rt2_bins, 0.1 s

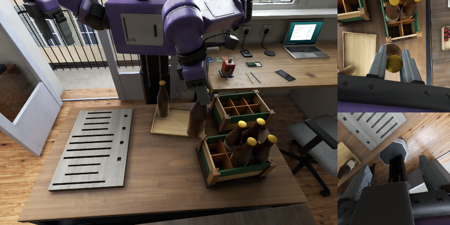R 402 -240 412, 0 0 -100, -34 -94 0, 94. L 593 275 348, 3 37 -93, 99 -10 -1, 28. Base. Camera 948 204 669, -66 -6 -75, -9 100 0

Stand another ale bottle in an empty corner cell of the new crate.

0 128 128 128 128 128 128 0 139 141 133 128 128 122 255 128 128 128
